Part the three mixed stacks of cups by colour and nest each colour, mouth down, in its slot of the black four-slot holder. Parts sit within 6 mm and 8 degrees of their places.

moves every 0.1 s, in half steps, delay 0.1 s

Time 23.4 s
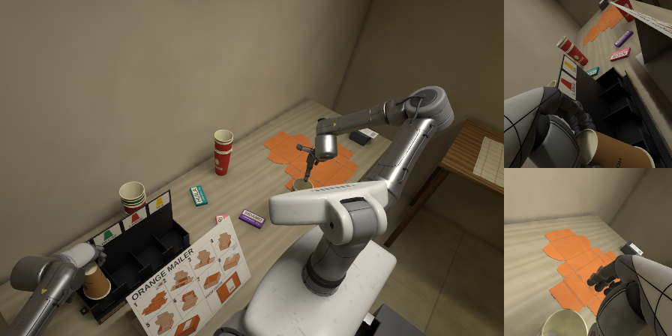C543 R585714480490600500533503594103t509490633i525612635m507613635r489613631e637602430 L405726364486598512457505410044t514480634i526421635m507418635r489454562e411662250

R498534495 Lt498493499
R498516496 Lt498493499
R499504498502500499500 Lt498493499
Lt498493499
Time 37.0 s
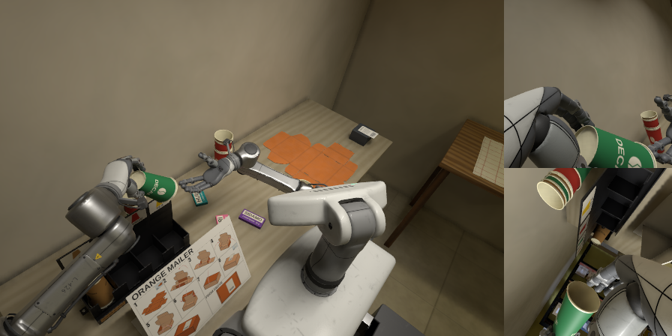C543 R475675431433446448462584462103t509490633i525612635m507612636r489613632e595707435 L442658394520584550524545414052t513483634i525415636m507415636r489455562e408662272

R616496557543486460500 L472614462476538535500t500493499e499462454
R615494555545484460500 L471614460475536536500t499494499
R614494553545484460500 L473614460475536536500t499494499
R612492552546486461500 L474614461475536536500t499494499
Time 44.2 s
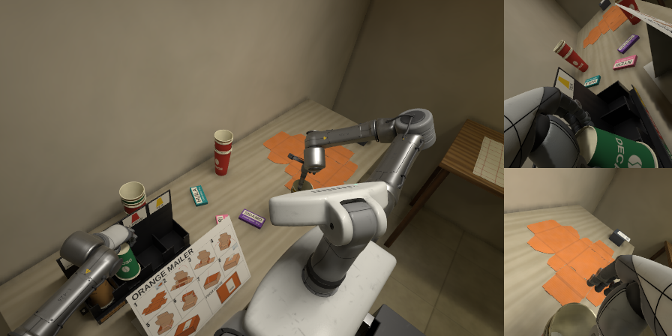C543 R585723481492600504551501586103t509490633i525612635m507612636r489613631e640617435 L422728383485598512458505410049t513482634i526417635m507417636r489455562e408665268

R501490497500510500500e496504506 Lt497493499
R501490497500510500500e496504506 Lt497493499
R501488497500510500500e495502504 Lt497493498
R501488497500508500500e495502504 Lt497493499
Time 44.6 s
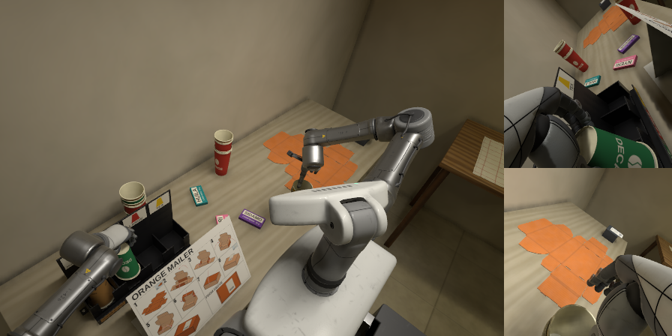C543 R585721482492600505557501582103t509490633i525612635m507612636r489613631e639617436 L422728383485598512458505410049t513482634i526417635m507417636r489455562e409665268

R501488497500508500500e495502504 Lt497493499m500505498
R503488497501510497500e498502505 Lt497493499
R502490495502508499500e495502504 Lt497492499
R502490495500508500500e497502503 Lt497492499
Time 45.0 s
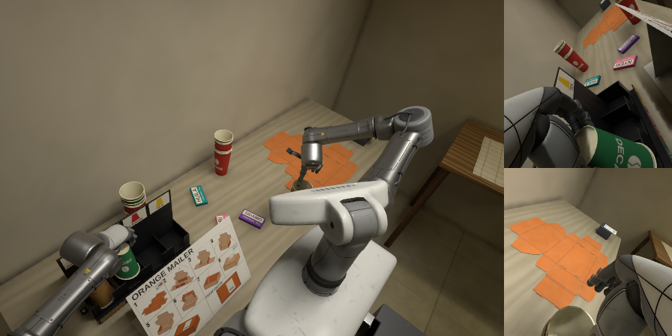C543 R585719481493600505562500578103t509490633i525612635m507612636r489613631e638616436 L422728383485598512458505410049t513482634i526417635m507417635r489455562e409665268

R503490497500508500500e495498502 Lt497492499
R504492494500506500500 Lt497493499
R500490496500504500500 Lt497493499
R502492495500504500500 Lt497493499
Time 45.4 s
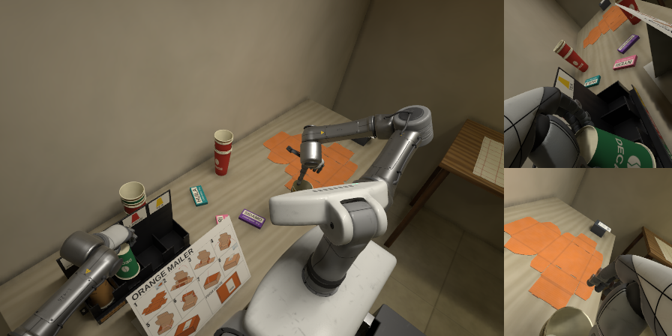C543 R586718481493600506566500575103t509490633i525612635m507612636r489613631e638615436 L422728383485598512458505410049t513482634i526417635m507417635r489455562e409665268

R502494495500504500500 Lt497493499
R502494495500504500500 Lt497493499
Lt497493499
Lt497493499
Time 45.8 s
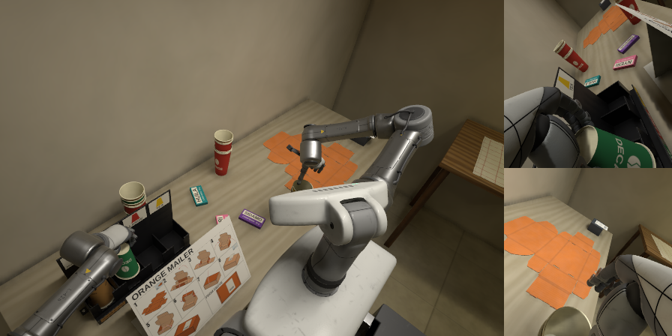C543 R586717481493600506568500573103t509490633i525612635m507612636r489613631e638615436 L422728383485598512458505410049t513482634i526417635m507417635r489455562e409665268

Lt497493499
Lt497493499
Lt497493499
Lt497493499
Lt497493499
Lt497493499
Lt497493499
R498496496 Lt497493499
Lt497493499
Lt497493499
Lt497493499
R501498497 Lt497493499
R501506497 L495500502t497493499
R500516496 L488504508501500502500t497493499
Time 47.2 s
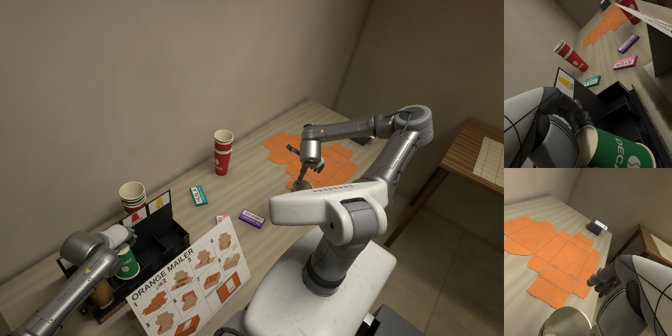C543 R586717481493600506568500573103t509490633i525612635m507612636r489613631e638615436 L422728383485598512458505410049t513482634i526417635m507417635r489455562e409665268

R500530496502500499500 L482514515502500504500t497493499
R500542496 L480524518504500505500t497493499
R501546497e478526523 L484540514t497493499
R501542497 L491558504t497493499
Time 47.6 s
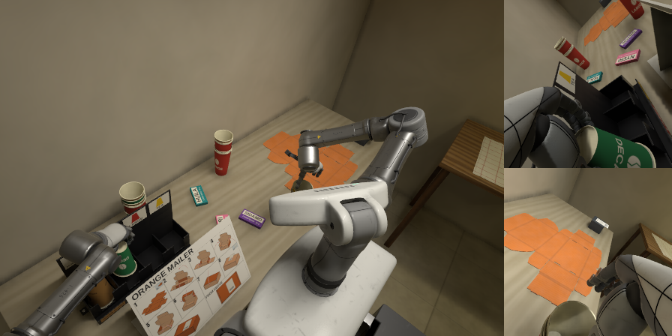C543 R586726480494600506568500573103t509490633i525612635m507612636r489613631e635620440 L418733387483598514458506410049t513482634i526417635m507417635r489455562e409669272

R498534496 L497572499t497493499
R500532496 L500574496t497493499
R500524496 L503562497t497493499
R501516497 L501548497t497493499
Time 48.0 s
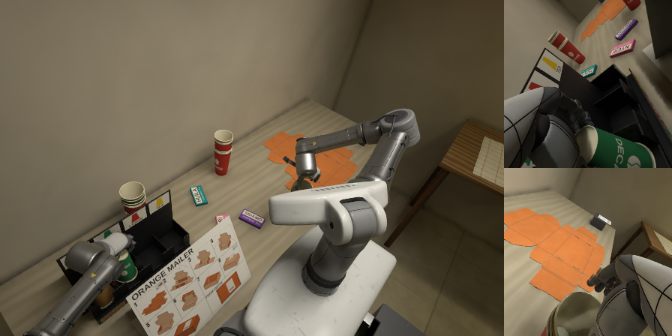C543 R586733480494600506568500573103t509490633i525612635m507612636r489613631e633624443 L417748387483598514457506410049t513482634i526417635m507417635r489455562e412677273

R501508497 L501532497t497493499
L501518497t497493499
L501508497t497493499
Lt497493499
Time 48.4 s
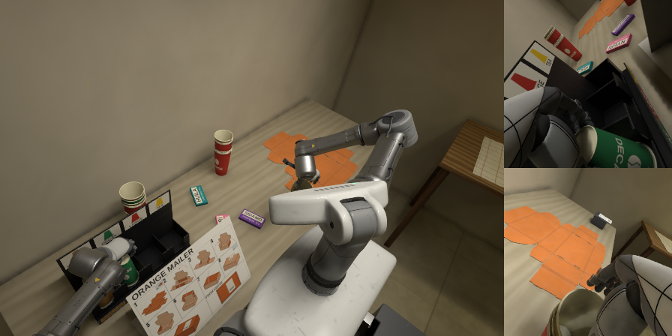C543 R586734480494600506568500573103t509490633i525612635m507612636r489613631e632625443 L417753387483598514458506410049t513482634i526417635m507417635r489455562e413680274

Lt497492499
Lt497493499
Rt501504501m500499500r500499500 Lt497494499m499504500
R498500496t501507501i500496501m500496500r500496500 Lt499497500i500501500m500502500
R498504496t502510501i500493501m500493500r500492500 L500502496t500501500i500499500m501500500
R499504498500502500500t502510500i500491500m500490500r500490500 Lm500499500
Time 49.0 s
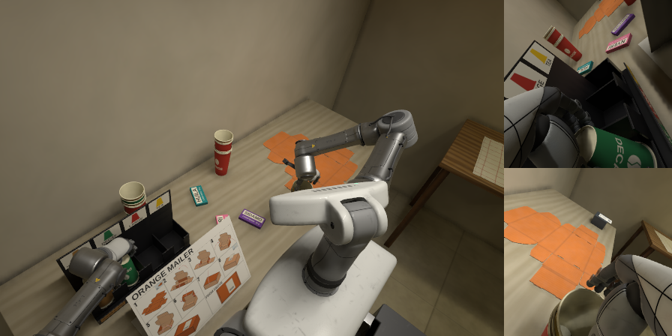C543 R585735480494600506568500573094t510498634i525607636m507608636r489608631e632625443 L417753387483598514458506410050t513483634i526417635m507416635r489455562e413680274

R499502498t501503500i500490500m500490500r500490500 Lt500501500i500499500
Rt500498500i500498500m500496500r500496500 L501496497i500499500m500499500
Rt500504501i500502500m500502500r500498500 L501492497t500502500i500497500m500498500
Rt501511501i500501500m500502500 L501474497t499506500i500494500m500493500r500501502
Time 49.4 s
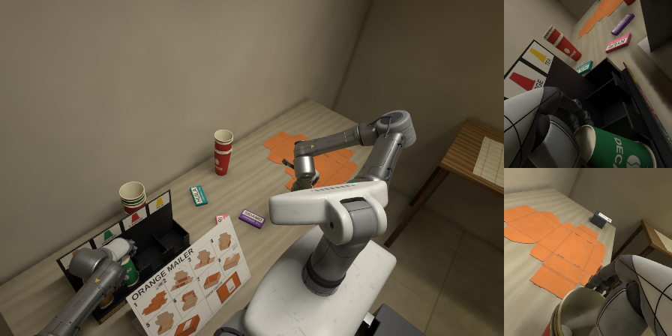C543 R585735481494600506568500573086t510500634i525602636m506602636r489600631e632626444 L417753387483598514458506410054t513484634i526415635m507414635r489455562e413680274

Rt501511500i500499500 L501454497t499508500i500491500m500491500r500501505
Rt500506500i500497501m500498500r500499500 L504436494t498510500i500490500m500490500r500501506e484460499
Rt500504500i500496501 L507428492t499506500r500501506
Rt500505500i499495501m500497500 L509434491
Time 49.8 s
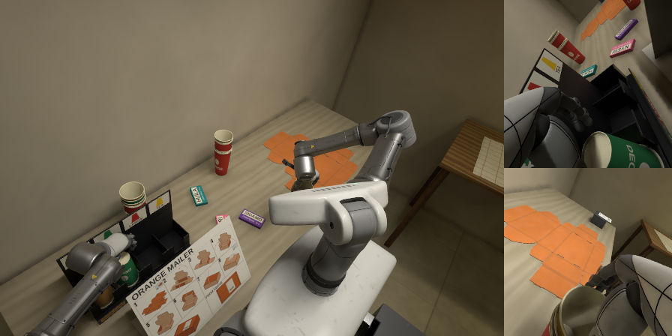C543 R585735481494600506568500573082t511504634i525603636m507603635r489600631e632626444 L418741387483597514458506410075t511495634i526403635m507403635r490456569e411673272

Rt500505500m500497500r500498500 L510448489t500501500r500500502
Rt499505500 L507470490r500500501
R500496496t499506500i500496500 L502488495r500500501
R500488496t499506500r500498500
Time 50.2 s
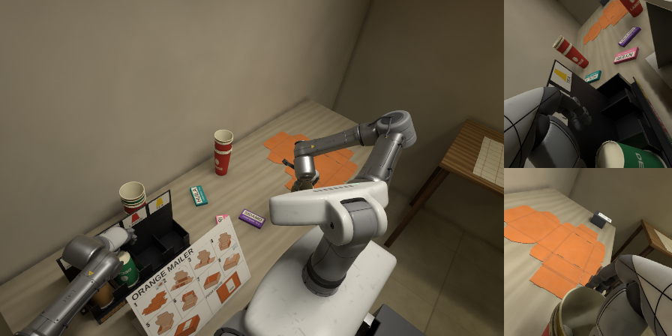C543 R585735480494600506568500573081t511505634i525602636m506602635r489599631e632626444 L419734385483597514458506410077t511496634i526403635m507402635r490456571e410669270

R499476498t499506500m500498500
R499458498t499506500i500496500m500497500
R501442497t499506500r500498500
R500442496t499507500i500496500m500497500
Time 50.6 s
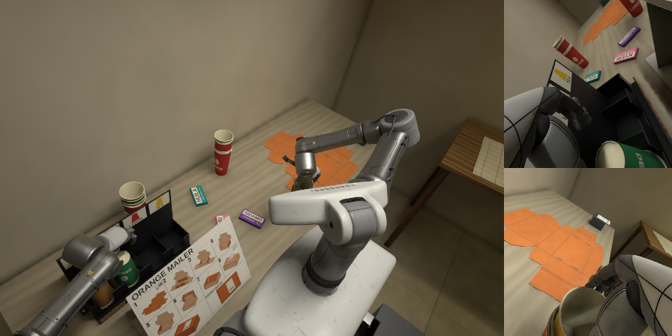C543 R585728481494600506569500573079t511505634i525600636m506601635r489598631e634621441 L419734386483598514458506410077t511496634i526403635m507402635r490456571e409669270

R500454496t499507500
R501474497t499507500r500498500
Rt499506500
Rt498505500
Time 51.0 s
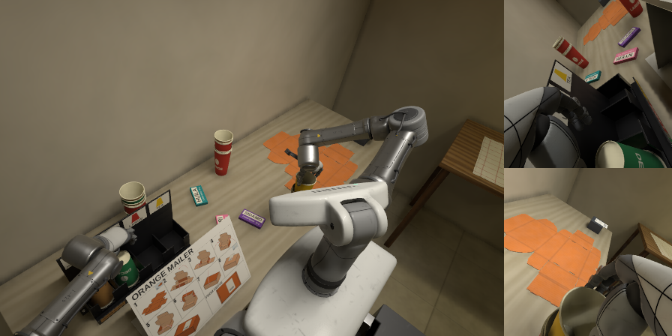C543 R585721480494600506568500573077t511506634i525600635m506600635r488597631e636618439 L419734385483598514458506410077t511496634i526403635m507402635r490456571e409669270

Rt498504500
R500496496t498505500 Lt500501500i500499500m500499500
R500486496t498506500 L502488495t499504500i500495500m500495500
R500472496t498507500i500496501m500497500r501498500 L506476493t499508500i500492500m500492500
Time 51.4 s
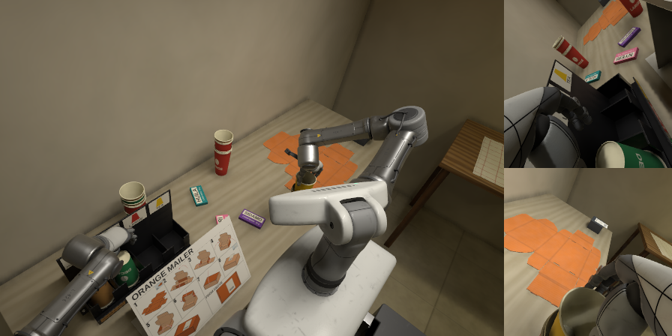C543 R585721480494600506568500573077t511506634i525600635m506600635r488596631e636618439 L419734386483598514458506410078t511496634i526402635m507402635r490456571e409669270

R501446497t498507500 L509452491t498510500i500492501m500490500
R501422497t498507500i500495500 L515428489501498502500t499510499i500491500m499490500
R495404494496500502500t498507500r500499500 L520404491504492500500
R483398488494500505500t498507500i499497500 L525392493507488497500i500497499m500497500
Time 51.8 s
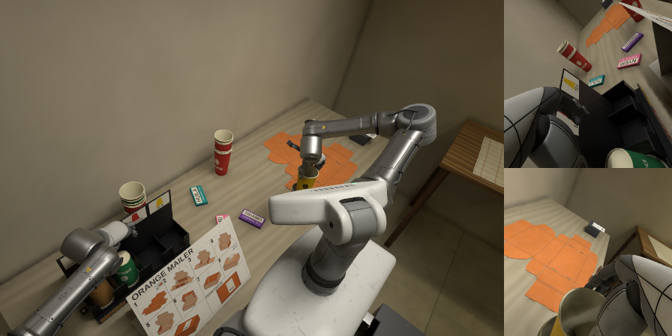C543 R585707480493600505568501573075t511507634i525598636m507598635r489595631e640611432 L422720384482597515460507409104t509509633i526389635m507388636r490456571e408663267

R463408482484500514500t497507500 L528386503512482492500
R444430473475502522500t497507500r500499500 L531386515517474490500
R421452466466502531500t497507500i500496501m500497500 L533388524524468485500
R405470460459502536500t497507500 L533390529527468481500
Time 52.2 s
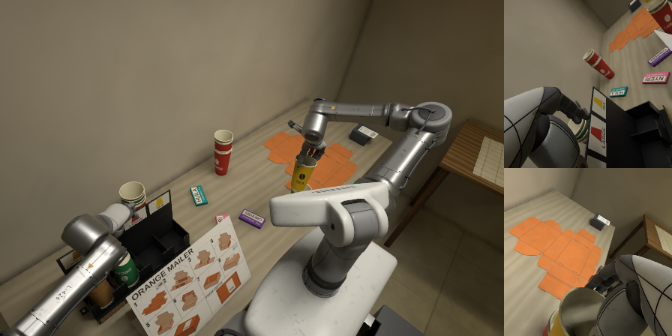C543 R573691475479597490568522570074t512508634i525598636m507598636r489595631e642608429 L429696387486596524477520405104t509510633i526392636m507388636r490456571e408660266

R395480453455502540500t497507500i500496500 L529388529527472477500
R393482452454504543500t497507500r500499500 L525384526528476474500
R393482450456504542500t497507500 L519382522525484469500e496482520
R394482447456504542500t496507499 L511380519521490464500e492470512
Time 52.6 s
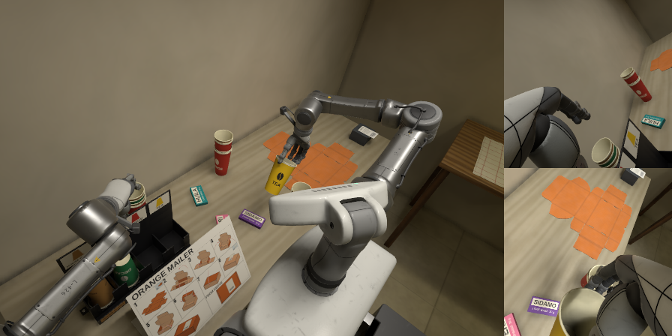C543 R550686465453580463557560556073t512508634i525598636m507598636r489595631e638612435 L434672394498592539499539408104t509510633i526392636m507388636r490456571e407660270

R393484448456504544500t496506499 L503374516517496461500
R391486449455504545500t496506499 L500374513516500458500
R391488449455504545500t497504500i500499500m500499500 L497386512512502459500
R393488448456504544500t497503500e461536535 L496402511509502463500
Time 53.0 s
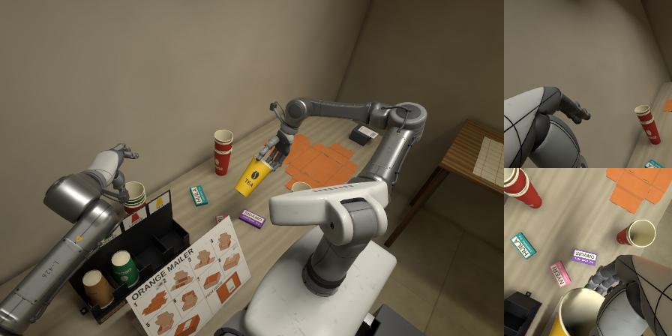C543 R530682455434551445538586534073t512508634i525597636m507598636r489594631e634616440 L436650398521585548512546412104t509510633i526392636m507388636r490456571e406653271

R392488446457504546500t498502500e459544536 L499428507505500473500
R388488443457504546500t498501500i500500501e454556539 L502454504506498484500
R390490442457506546500t499501500i500501500m500500499 L502476499503498492500
R390490442457506546500t498502500i500498500
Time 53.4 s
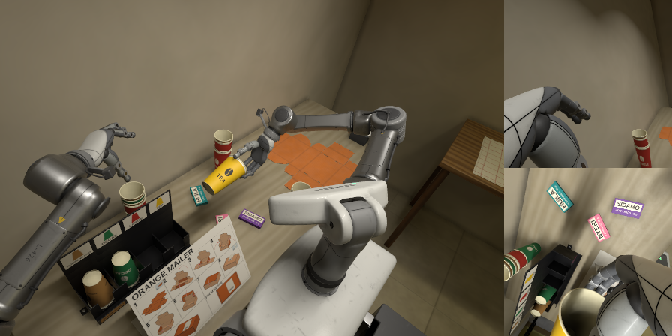C543 R506678444423510437508600505074t512507634i525599636m507598636r489594631e626625447 L436636400535579551520547414104t509510633i526392636m507388636r490456571e405648274

R388490443457506546500t498506500i500496500m500499500
R388492441459504545500t498507500m500498500r500499500
R385492440459506545500t498506500m500497500
R386490438459506545500t498505500
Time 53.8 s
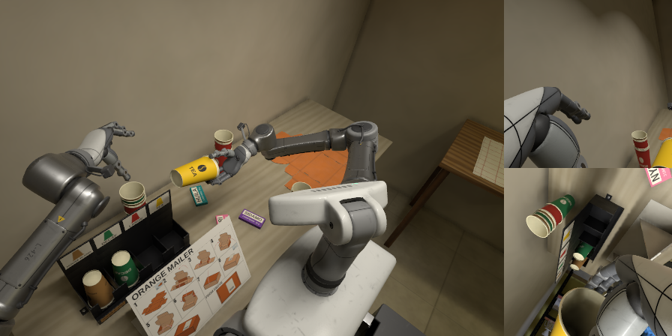C543 R480673432427462444472592474073t512508634i525598636m507598635r489594631e611653455 L436636400535579551521546414104t509510633i526392636m507388636r490456571e405648274

R395490443462506542500t498504500
R409490449466504537500t498504500m500498500e408650472
R432494461475504527500t498504500i500498500m500499500e424612469
R456496472481504517500t498504500e446574474
